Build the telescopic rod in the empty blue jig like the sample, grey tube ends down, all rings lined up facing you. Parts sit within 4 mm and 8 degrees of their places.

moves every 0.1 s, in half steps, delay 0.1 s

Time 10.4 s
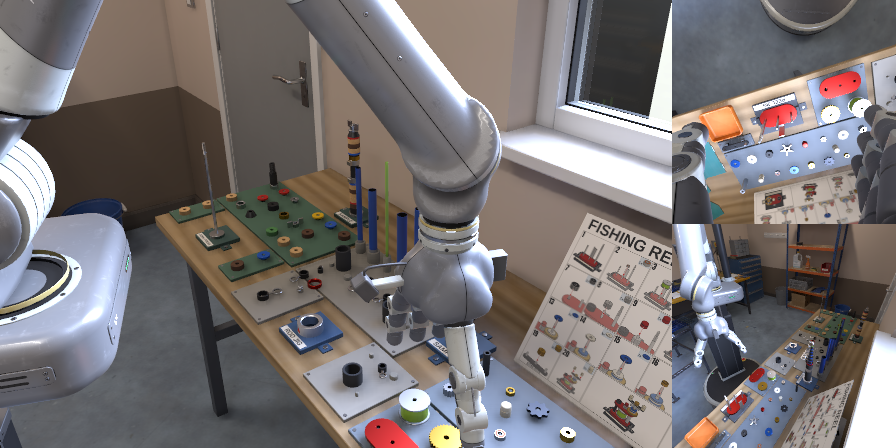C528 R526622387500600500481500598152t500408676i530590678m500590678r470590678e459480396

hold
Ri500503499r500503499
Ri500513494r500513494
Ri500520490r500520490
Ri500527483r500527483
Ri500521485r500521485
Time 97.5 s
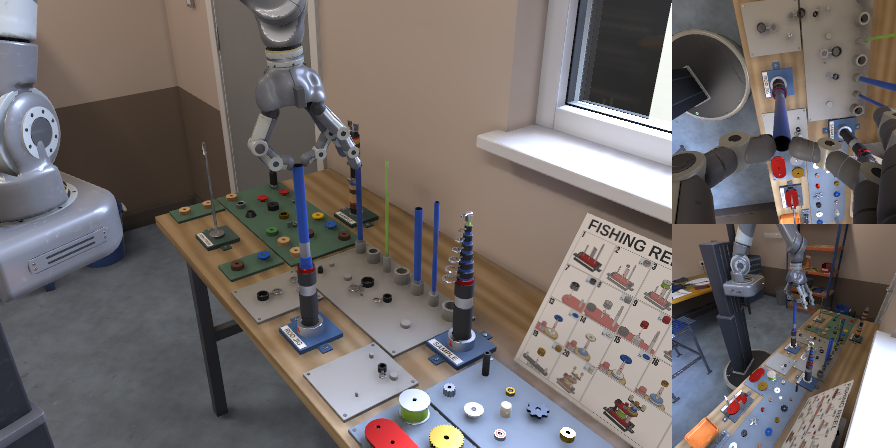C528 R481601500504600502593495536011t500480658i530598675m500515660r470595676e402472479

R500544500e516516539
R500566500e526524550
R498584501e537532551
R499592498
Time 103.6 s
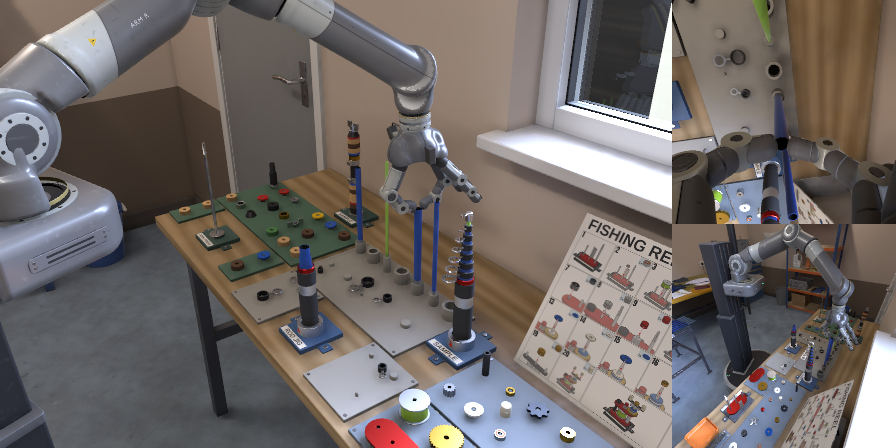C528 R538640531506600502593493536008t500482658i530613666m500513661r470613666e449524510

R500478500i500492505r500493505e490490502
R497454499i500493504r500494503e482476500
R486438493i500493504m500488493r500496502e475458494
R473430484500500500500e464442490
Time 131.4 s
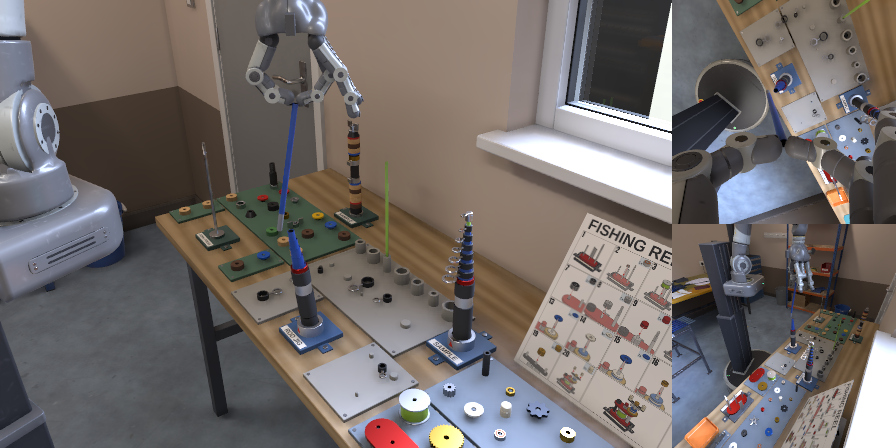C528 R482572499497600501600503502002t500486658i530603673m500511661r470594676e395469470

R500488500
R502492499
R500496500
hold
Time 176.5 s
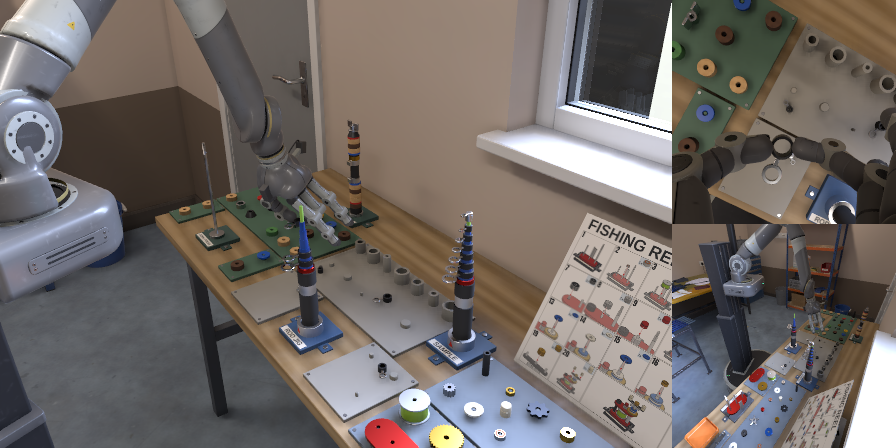C528 R476654550523594526583495445018t500477658i530603672m500518660r470604672e426500510

R499474494501502502500t500502499i500501500m500497499r500501500e520478462
R500476496i500505498r500505497e528480456
R501478497i500507496r500506496e545484441
R500478496i500505497r500505497e554486431
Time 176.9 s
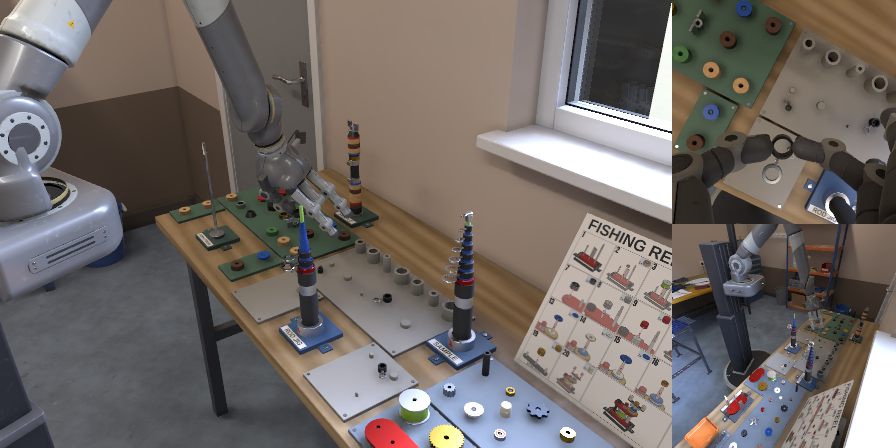C528 R476648550522594526583496445018t500477658i530605671m500518660r470604672e430495501

R502474495i500504497r500504498e540488439
R499468494500502500500e528486443
R498450490e520476429
R501434484500502500500
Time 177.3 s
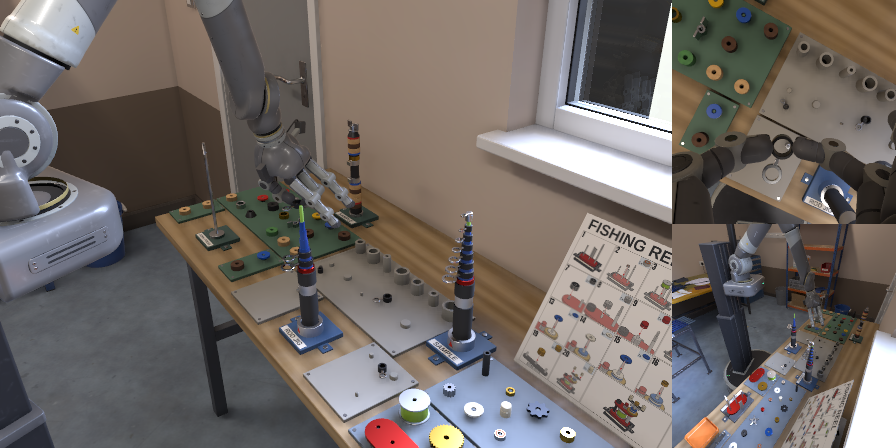C528 R476641548523594526582495444018t500477658i530609668m500518660r470609669e438491488

R502426477501504502500r500501499
R503420468501504502500m500496498
R504414461500504500500t500503499i500498501m500495498r500498501
R505424449i500496503r500496502
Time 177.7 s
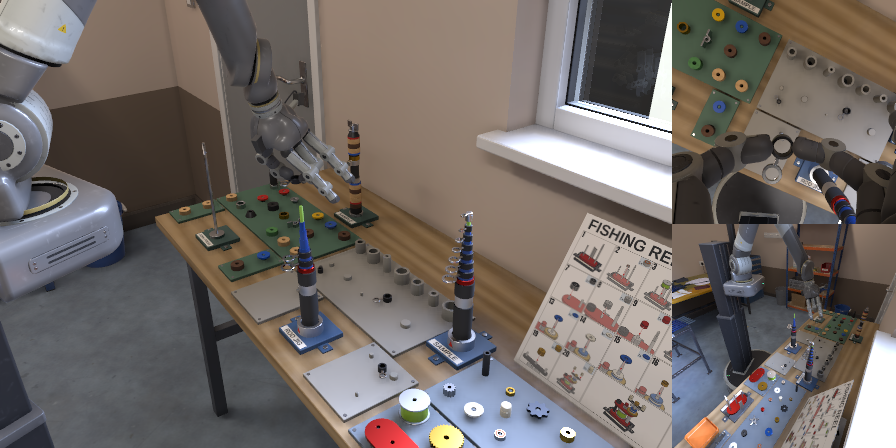C528 R477624542524594526581495441018t500477658i530609668m500518660r470610668e437483470

R506444438499504503500i500494504m500494497r500494504
R510458431t500504498i500493504r500493504
R510474422501504502500i500494503r500493504
R510492409i500495503
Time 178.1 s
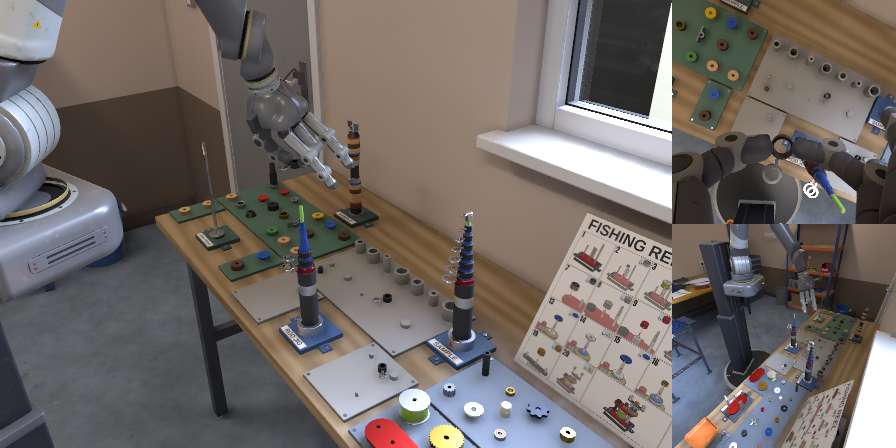C528 R479611526525594525579495439017t500477658i530602673m500518660r470602673e427474450

R509504403500504500500t500503499i500496502m500495498r500496502
R512510404i500499501r500499500
R510514413t500502499i500503498m500497499r500503498
R508518437498502501500i500507496r500507496
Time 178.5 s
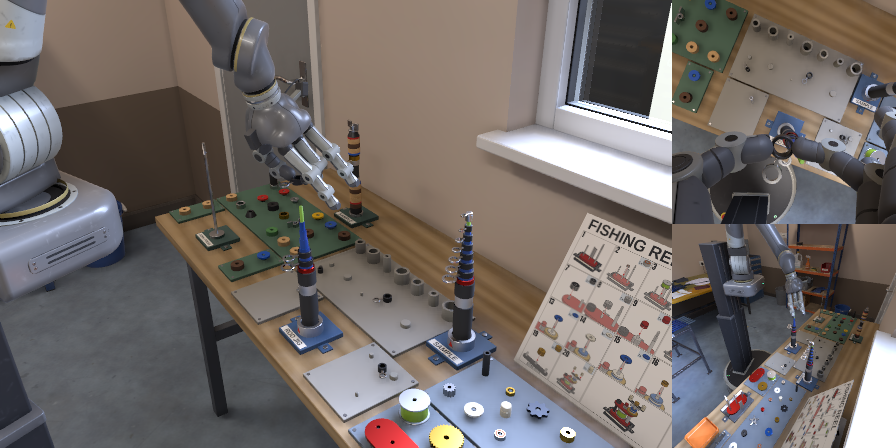C528 R481613505525594524578496437017t500477658i530600674m500518660r470599674e422473439

R504518463i500508496r500508496
R502510486i500507496r500507496e507504488
R499502498500502500500e505502491
hold
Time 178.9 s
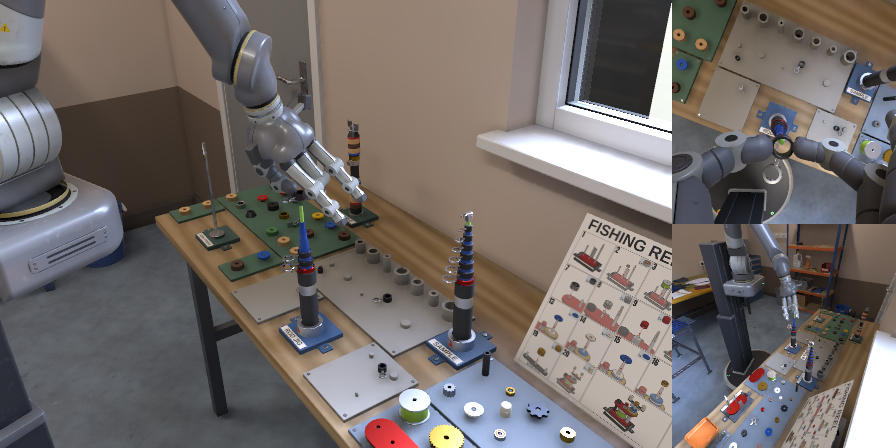C528 R481615500525594524577496436018t500477658i530608669m500518660r470608669e423474437

R500500500500500500500
Ri500501499r500502499
hold
R500506500
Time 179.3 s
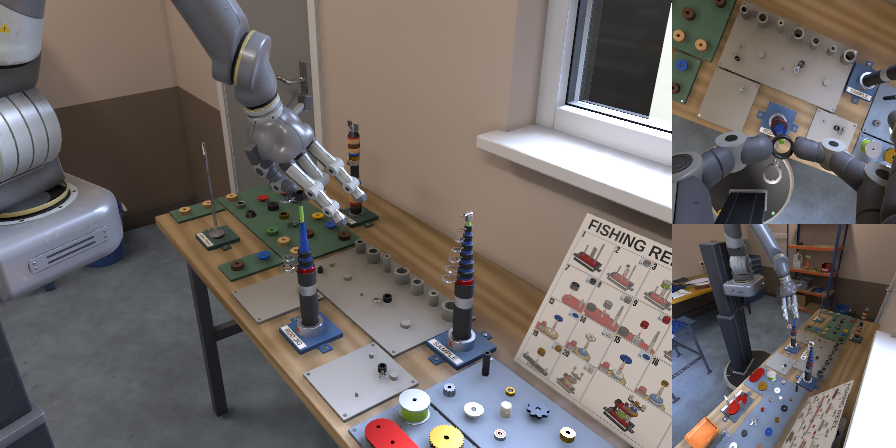C528 R481615500525594524577496436018t500477658i530609668m500518660r470610668e423474436

R500528500502504504500
R502546499502506504500
R502552499501504502500
R498546501
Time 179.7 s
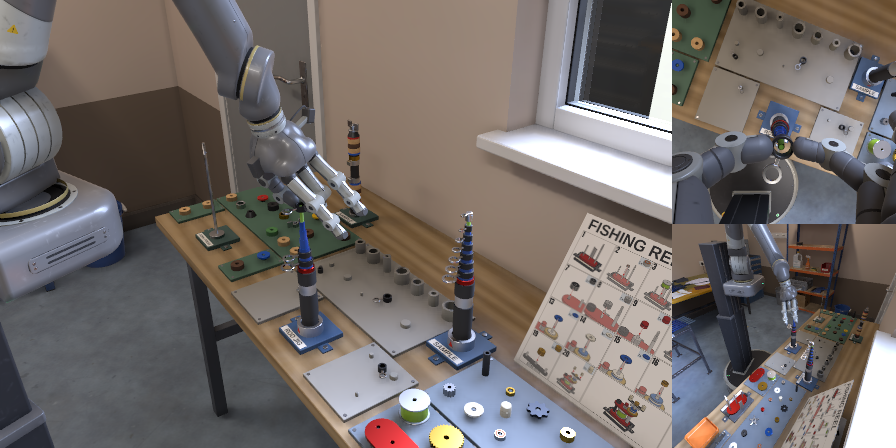C528 R482623500524594524575498434018t500477658i530610668m500518660r470611668e428475440

R498538501t500503499m500495498r500499501
R500532500i500498502r500497502
R500528500i500495503m500494498r500495503
R500524500i500493504m500494497r500494503
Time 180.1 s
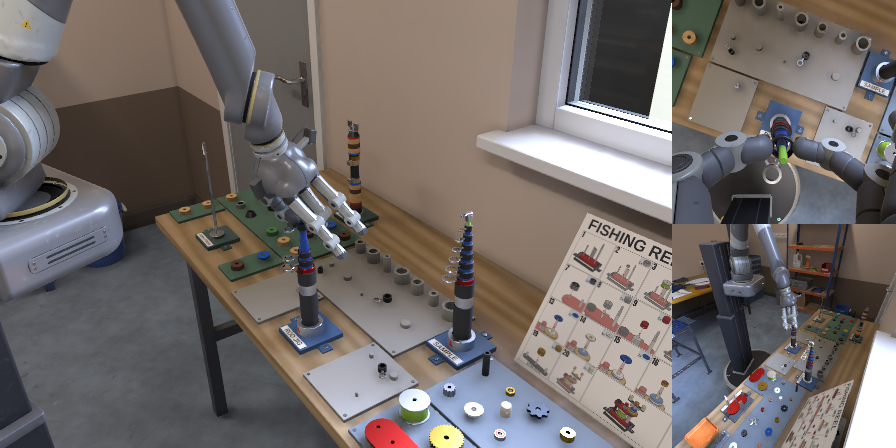C528 R481631500524594524575498434018t500477658i530609669m500518660r470609669e433478452

R499520498r500494503
R501516497i500498501m500496498r500498501
R502516499t500502499i500503499m500497499r500502499
R500518500i500505497r500505498
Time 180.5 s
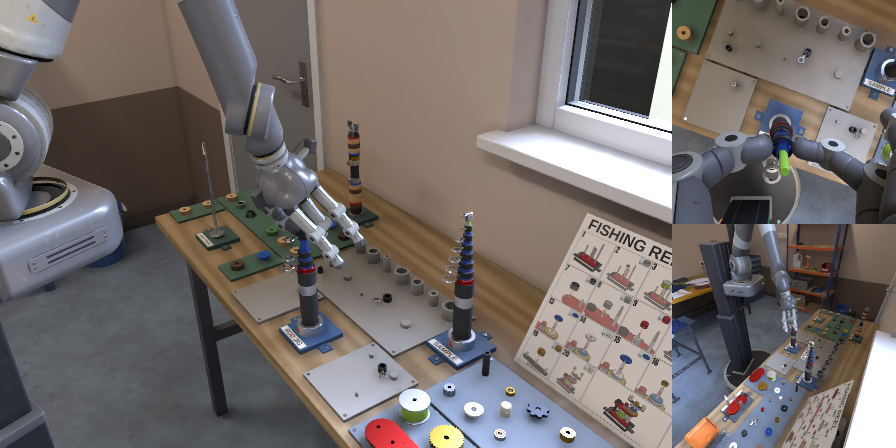C528 R481636500524594524575498434018t500477658i530604671m500518660r470604671e433480465

R500520500i500505497r500505497
R500518500
R500514500i500501499m500497499r500501499
Rt500501500i500499501m500499500r500500501
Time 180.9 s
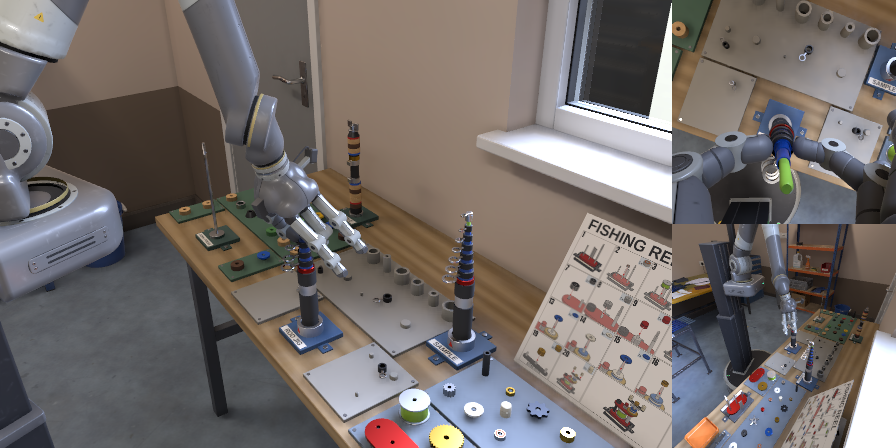C528 R481640500524594524575498434018t500477658i530609669m500518661r470608669e435482470

Rt500499500i500498501m500501500r500499501
Rt500497500m500502500
Rt500496500m500503500
Rt500495500i500501499m500505500r500501499
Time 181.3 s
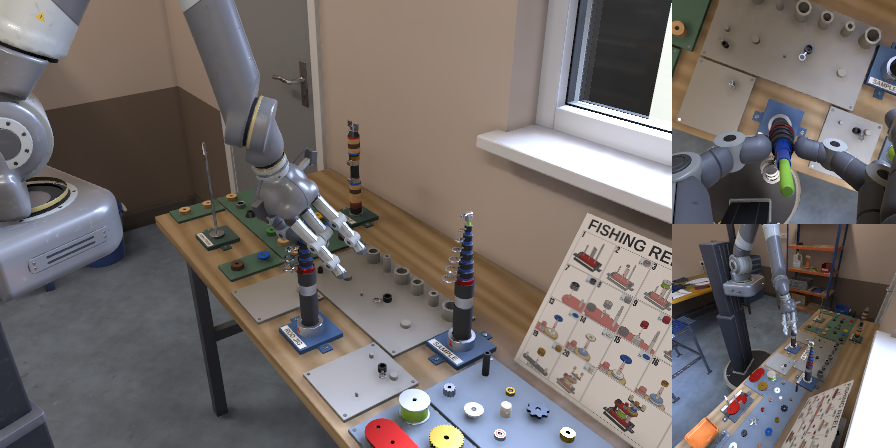C528 R481640500524594524575498434021t500475658i530607670m500520661r470607670e435482471

Rt500495500i500509494m500507499r500509494
Rt500497500i500513491r500513491
Ri500513491r500512491
Ri500509494r500508493
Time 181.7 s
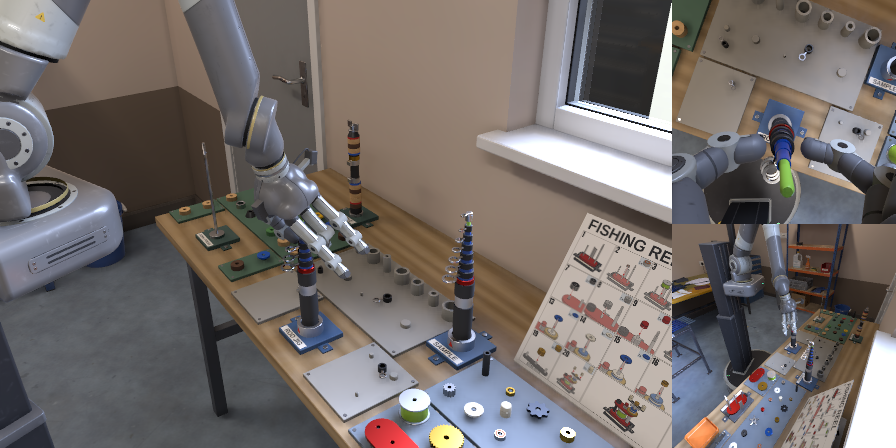C528 R481640500524594524575498434032t500471658i530617663m500527660r470618663e435482471

Ri500505496r500504496
Ri500502498r500505496
Ri500502498
Ri500504496
